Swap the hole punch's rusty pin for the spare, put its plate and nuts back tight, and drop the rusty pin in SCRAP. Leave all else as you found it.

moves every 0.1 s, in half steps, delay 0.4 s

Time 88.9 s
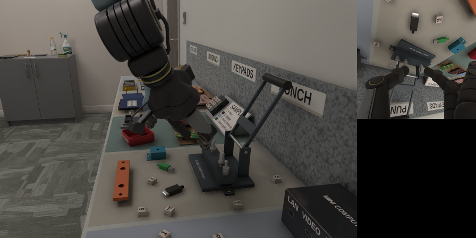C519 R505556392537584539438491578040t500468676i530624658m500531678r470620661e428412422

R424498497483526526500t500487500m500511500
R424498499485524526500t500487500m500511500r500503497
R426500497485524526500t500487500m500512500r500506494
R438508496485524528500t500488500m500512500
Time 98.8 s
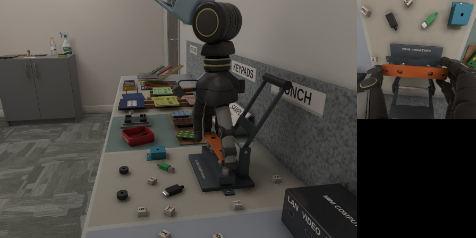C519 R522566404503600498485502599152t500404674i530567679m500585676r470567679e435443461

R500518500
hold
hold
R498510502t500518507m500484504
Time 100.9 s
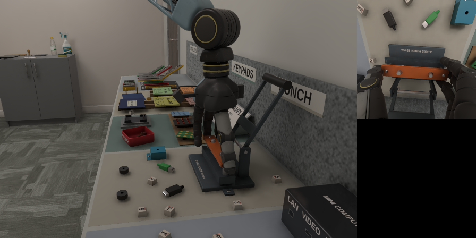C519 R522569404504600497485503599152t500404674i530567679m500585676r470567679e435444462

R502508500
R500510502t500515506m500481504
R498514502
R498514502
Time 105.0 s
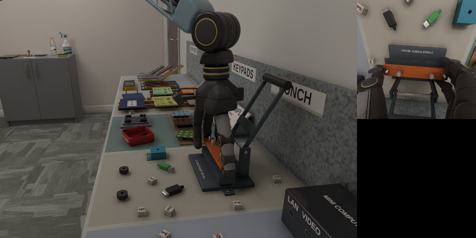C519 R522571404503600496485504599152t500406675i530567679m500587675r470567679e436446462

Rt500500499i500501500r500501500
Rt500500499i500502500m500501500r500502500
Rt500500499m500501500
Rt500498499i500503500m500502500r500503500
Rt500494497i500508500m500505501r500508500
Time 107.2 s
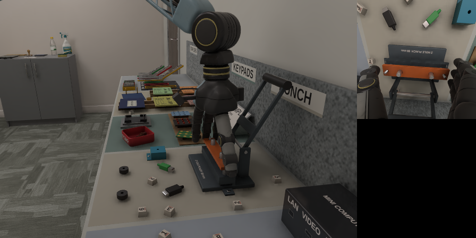C519 R522571404503600497485503599152t500397670i530598674m500599673r470598673e436445462

hold
R498500502
R500484500
R500466500
R500452500
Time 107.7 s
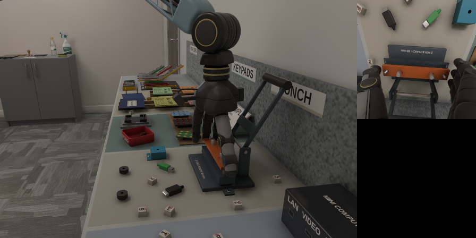C519 R522571404503600497485503599152t500399671i530598674m500599673r470598673e436446462

R500448500
R500464498
R500484500502500502500
hold
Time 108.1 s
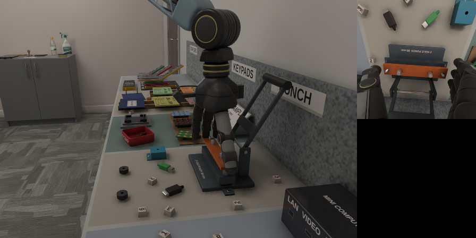C519 R522568404503600497485503599152t500399671i530598674m500599673r470598673e435444462

R502500498500500500500
hold
R498500500
Rt500501501i500503498m500499501r500504499
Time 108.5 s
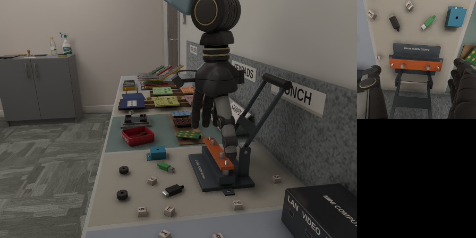C519 R521561404503600498485503599152t500399671i530598674m500599673r470598673e433440462

R500500500t500503502i500511494m500497502r500510495
Rt500506504i500520488m500494504r500518489
Rt500507504m500493504r500522486
Rt500506503i500516489m500494503
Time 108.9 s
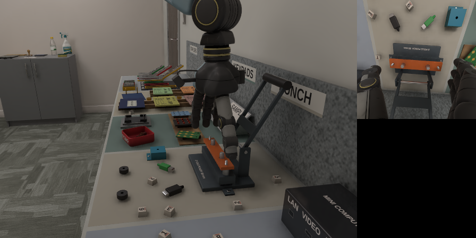C519 R522561404503600498485503599152t500399671i530598674m500599673r470598673e433440462

Rr500509493
hold
hold
R493500497500496500500t500501500m500498500
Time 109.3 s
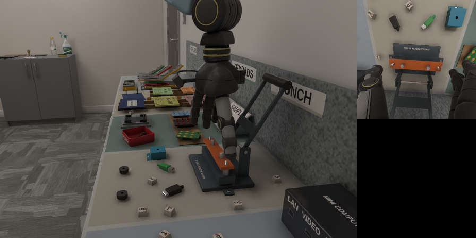C519 R522561404503600498485503599152t500404674i530615664m500594676r470615664e433440462

R486500493500492500500t500504500m500495500
R480500490500488500500t500508500m500492500
R475500487500484502500t500510500m500491500
R471500486500480502500t500511500m500490500
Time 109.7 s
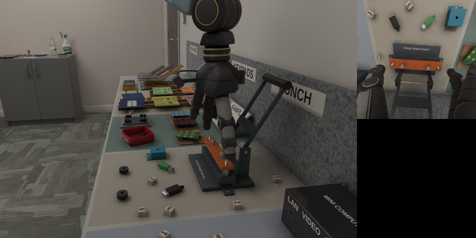C519 R522561404503600498484503599152t500408676i530625657m500591678r470624657e433440462

R468498482500478500500t500509500m500490500
R463498481500478500500t500508500m500489500
R463498479500478502500t500506500m500489500
R463500479500476502500t500506499m500489500
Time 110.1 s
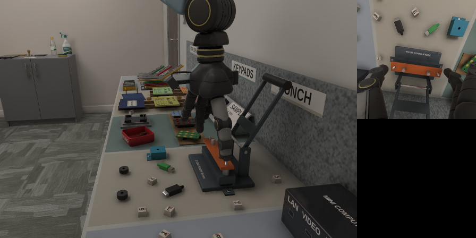C519 R516561402503600498473502596137t500418676i530625657m500579678r470624657e431436460

R463500481500476502500t500506499m500489500
R461500481500476502500t500507500m500489500
R463500481498476500500t500508500m500489500
R463498481498476500500t500509500m500488500
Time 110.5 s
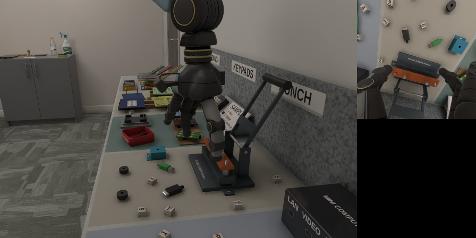C519 R510561398503600499459502591118t500426677i530625657m500567678r470624657e429432458

R461498481500478502500t500509500m500488500
R463500479500478502500t500509500m500488500
R463502479500476502500t500509500m500489500
R461500481500476502500t500509500m500489500
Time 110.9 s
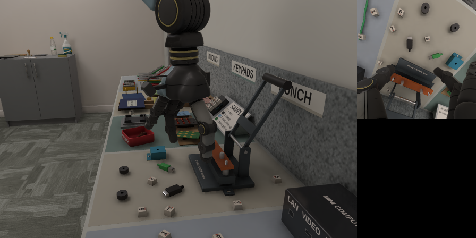C519 R502561394503600499443503582097t500434676i530625657m500554678r470624657e427426455

R463498481500476502500t500509500m500488500
R463498481498476502500t500510500m500488500
R463500481498478502500t500511500m500495500
R461500481500478500500t500512500m500495500
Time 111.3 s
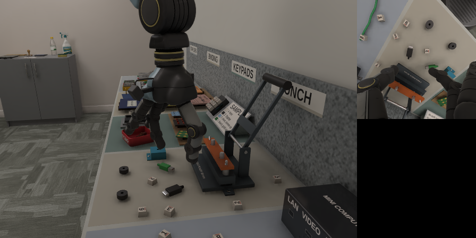C519 R494561390502600500430502571073t500443676i530625657m500540678r470624657e425421450

R463500479500476500500t500512500
R463498479500476502500t500512500
R463500481500476502500t500512500e490476469
R463504481500476502500t500502499i500499500m500495499r500499501e492478469
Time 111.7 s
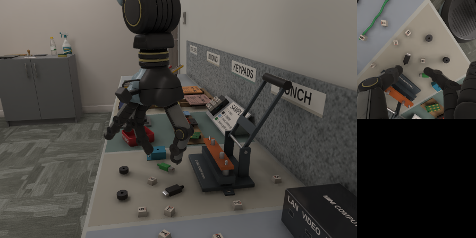C519 R486561386501600499419501558051t500455676i530625657m500529678r470624657e423416446

R465506481500478502500t500505498i500497503m500489497r500496504e494482473
R469508486500478502500t500503500i500501499m500501500r500501500
R473510487500476500500t500503500i500501499m500499500r500501500
R475512487500478500500t500507499i500497502m500495498r500498502
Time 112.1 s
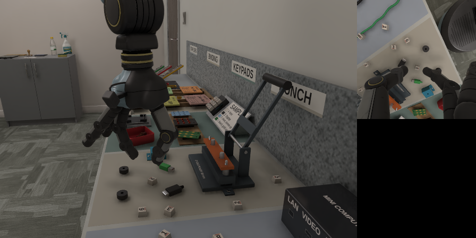C519 R479561382501600500410501543035t500468676i530625657m500526678r470624657e421411440

R479516488498480502500t500502500i500502498m500503501r500501499
R482526490498488502500i500503497
R482534491i500503497
R484534491i500505496
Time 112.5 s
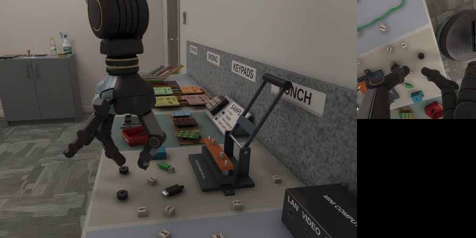C519 R472563379501600501404500527028t500471676i530622659m500522677r470624658e420407434

R491530496
R498524498i500505496m500501500
R498518500i500504496
Ri500502498
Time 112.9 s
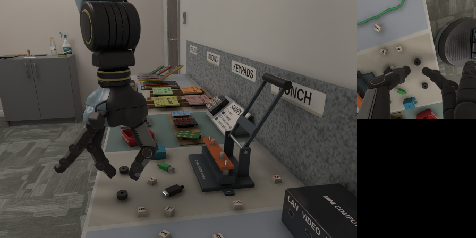C519 R468569377500600500402500520028t500473675i530619662m500525678r470624658e422408431

R500502500
hold
hold
R502514498
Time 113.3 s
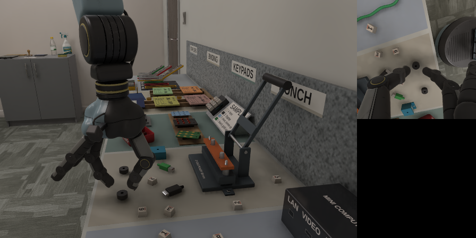C519 R468573376500600500402500520029t500473675i530624658m500525678r470624658e425410429

R501530496
R501532496
R502522500
R500510500
hold
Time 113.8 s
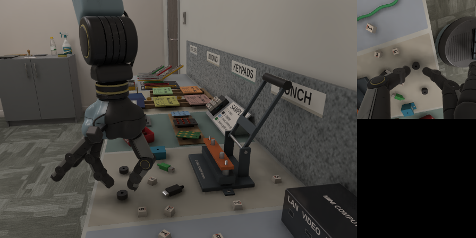C519 R468574376500600500402500520030t500473675i530624657m500526678r470624658e426411429

hold
Rt500501500m500498500
Rt500504501m500495500
Rt500504500m500495500
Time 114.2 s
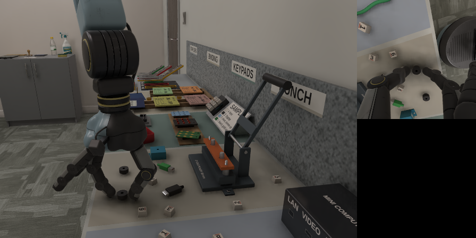C519 R468579376500600500402500520030t500473675i530624657m500526678r470624658e429414427

R500500500t500504500m500495500
Rt500505500m500496500
Rt500504499i500499501m500494498r500500499
Rt500508497i500494505m500487495r500497502
